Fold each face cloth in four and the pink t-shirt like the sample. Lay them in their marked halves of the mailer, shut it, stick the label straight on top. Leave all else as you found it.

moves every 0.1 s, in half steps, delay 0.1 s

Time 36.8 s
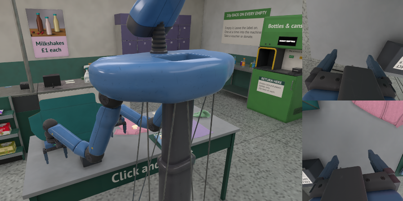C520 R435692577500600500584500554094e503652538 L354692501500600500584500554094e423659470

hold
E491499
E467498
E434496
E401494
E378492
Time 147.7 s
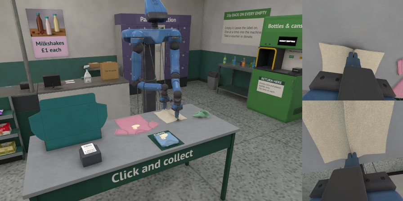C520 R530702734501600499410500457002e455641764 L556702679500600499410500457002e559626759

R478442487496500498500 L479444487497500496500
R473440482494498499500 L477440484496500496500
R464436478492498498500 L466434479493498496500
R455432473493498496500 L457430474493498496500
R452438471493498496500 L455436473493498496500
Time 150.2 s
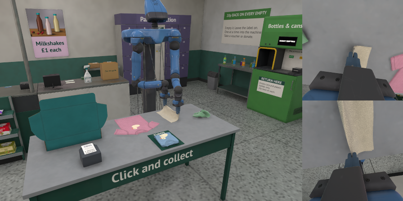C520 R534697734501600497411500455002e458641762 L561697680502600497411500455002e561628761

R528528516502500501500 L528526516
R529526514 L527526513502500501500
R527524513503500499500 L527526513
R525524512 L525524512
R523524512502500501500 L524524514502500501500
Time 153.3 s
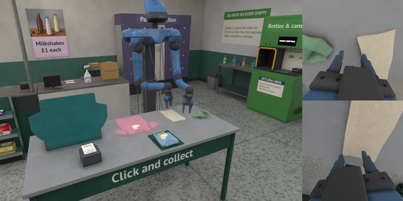C520 R542701735507600504439508421056e463641761 L582701698491600495400491499055e568636779

R474496467498470499500 L490494520499532497500
R474496462497470501504 L489496521499532497500
R476496459496470500500 L489498521499532497500
R478496458496470500500 L488496519499530497500
R478498458497470501500 L487496521498530499500
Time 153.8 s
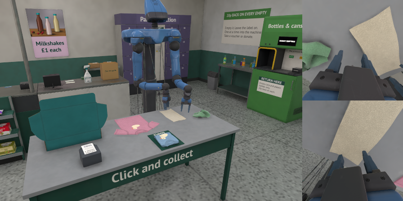C520 R535700724507600504464506407060e462641762 L579700704492600497405493529059e566638784

R481498457497470501500 L487498521496532498503
R485498459497470501500 L487498522497532496500
R487498462497470501503 L487498522499532497500
R491498464496470500500 L487498522498532499500
R495498466496470500504 L487498521498530499500
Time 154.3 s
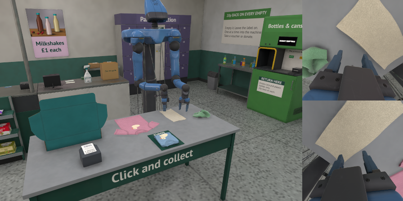C520 R531699714505600504489504401060e464641760 L576699709493600497416496554062e564639790

R499498470497470501500 L486500520499530497500
R505498476497470501500 L484500519499532497500
R511500479497470501500 L481502515499532497500
R512504481497470501500 L476504513499532497500
R514508480497470501500 L466506505500532496500
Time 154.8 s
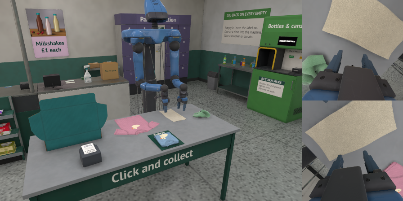C520 R531699706504600502521501402064e469641756 L571699715495600497439499579062e562640796

R514510480497470501500 L462510501500530496500
R512508486498476499500 L467510499501522498500
R509506491500486500500 L476506499501516498500
R504502496500494500500 L487502498
hold
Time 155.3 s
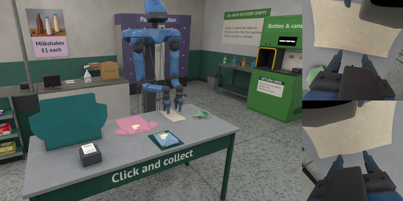C520 R534702702503600502541500409064e472641753 L563701715497600499457500590062e561640796

hold
R502510501499498502500 L488510496
R504522502498496504500 L479522492501498498500
R504528500 L486528493502498496500
R500530500 L496528498
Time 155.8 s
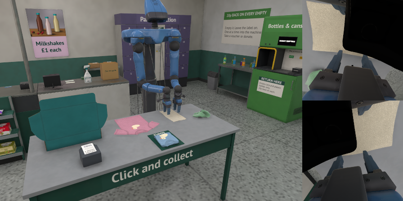C520 R535705702502600501544500410064e473640752 L560705714498600499457500590062e560640794

R500528500 L500526500
R499524502 L499524502
R500516500 L499518502
R500512500 L500512500
R500508500 L500508500
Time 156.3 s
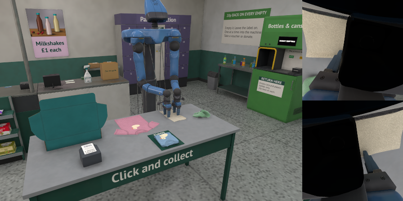C520 R535711702502600501544500410064e474640752 L560711714499600499457500590062e560640793

R500506500 L500506500
L500502500500500500503
L500502500500500500503
L500502500500500500503
L500502500500500500503
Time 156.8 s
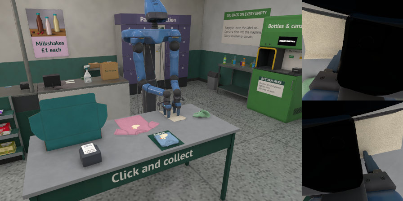C520 R535712702502600501544500410064e474640752 L560712714499600499457500590062e560640793

hold
L500502500500500500497
hold
hold
hold
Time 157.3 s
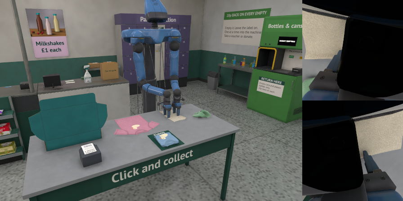C520 R535712702502600501544500410064e474640752 L560712714499600499457500590062e560640793

hold
R500502500500500500490 L500502500499500502492
R500502500500500500490
R500502500500500500490
hold
hold
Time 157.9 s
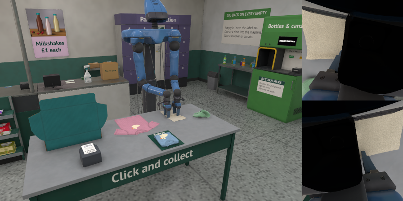C520 R535712702502600501544500410054e474640752 L560712714498600499457500590054e560640793

hold
R500504500499500502493 L500502500500500500492
hold
hold
hold
hold
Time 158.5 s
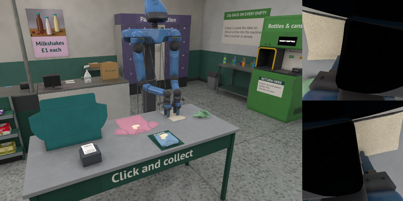C520 R535712702501600501544500410047e474640752 L560712714498600499457500590046e560640793

hold
R500502500500500500490 L502502501500500500492
R500504500500500500490
hold
L500502500
hold
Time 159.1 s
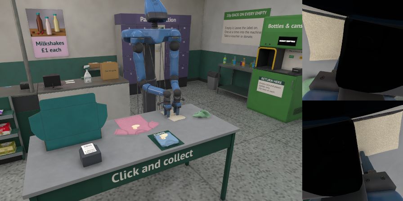C520 R535712702501600501544500410046e474640752 L560712714498600499457500590038e560640793

R500504500500502500503
R498504499500502500494 L501502498500500500492
R498504499500500500500
hold
hold
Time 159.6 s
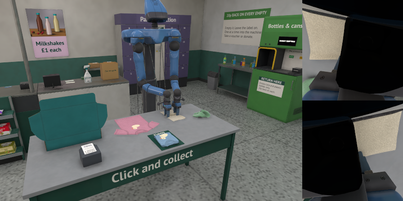C520 R535712702501600501543500410031e474640752 L560712714498600499457500590038e560640793

hold
hold
R499504502500500500490 L502502501500500500492
R499504502500500500490
hold
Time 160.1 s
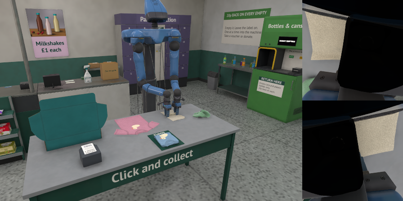C520 R535712702502600501543500410022e474640752 L560712714498600499457500590023e561640793

hold
R500504500500500500493 L500502500500500500491
hold
hold
hold
R498504499500500500493 L500502500501500498493
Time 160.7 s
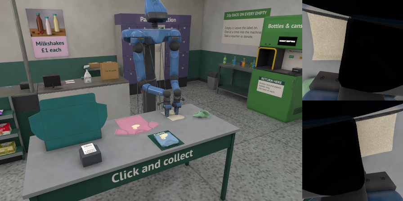C520 R535712702502600501543500410015e474640752 L560712714498600499457500590014e560640793

hold
L501506503
L501506503502500501503
hold
hold
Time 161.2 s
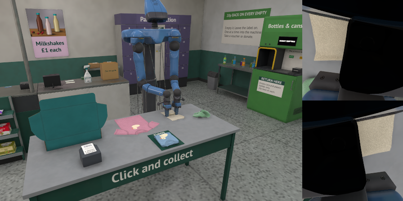C520 R535712702502600501543500410006e474640752 L560712714499600499457500590005e560640793

R498504499499500502495 L501504503500500500495
hold
hold
hold
hold
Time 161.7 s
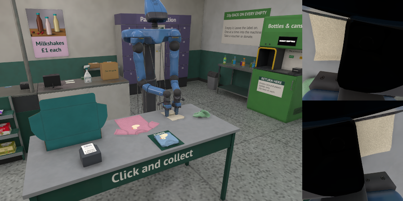C520 R535712702502600501543500410005e474640752 L560712714498600499457501590003e560640793

hold
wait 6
R500492500 L502490501
R500476500 L502476501
R500458500 L500460500
R500446500 L500448500498498499500
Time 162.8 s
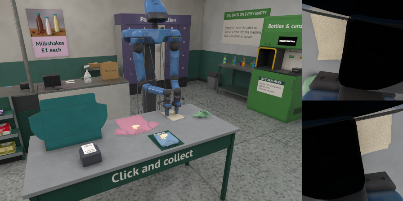C520 R535707702501600500543500410003e473640753 L560707714499600499457500590003e560640794

R502442501498500499500 L502440501
R502438501496500498500 L501436503498500499500
R501434503495498497500 L501434503495500497500
R503430504493498496500 L503430504493498496500
R504426504489498495500 L504426506489498495500
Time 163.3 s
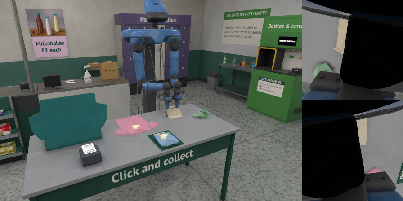C520 R536689702504600496544495410003e472641754 L560689714501600494456505590003e560640797

R504422506486498493500 L503424508486498493500
R503426508486498493500 L503426508486498493500
R503432508486500493500 L500430509487498491500
R502438505486500493500 L501438507487500491500
R502442505487500494500 L502444505487500494500
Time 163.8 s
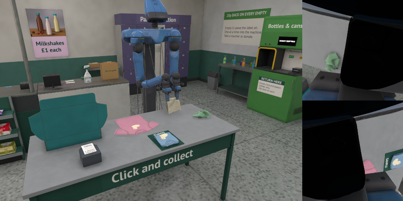C520 R537669704511598482544479413003e469641757 L561669717508598481456521587003e560641802

R501448507489500495500 L502448505489500495500
R502452505489500495500 L501452507489500495500
R502464505491500496500 L501464507491500496500
R500476504493500496500 L500476504493500496500
R499488502 L499488502
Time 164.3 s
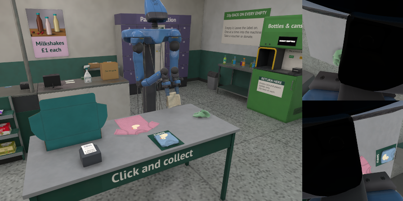C520 R537658706515595474543470415003e469641757 L561658718512595472457530585003e560641804

L500496500498500499500
hold
hold
hold
hold
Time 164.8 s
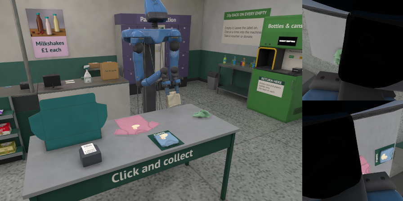C520 R537657706515595474543469415003e469641757 L561657718512595472457531585003e560641804

hold
hold
hold
hold
B500499500
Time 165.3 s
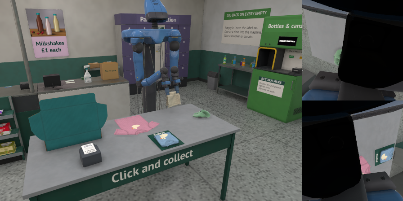C520 R537657706515595474543469415003e469641757 L561657718512595472457531585003e560641804

B500496500
B500491500
B500487500
B500484500
B500480500
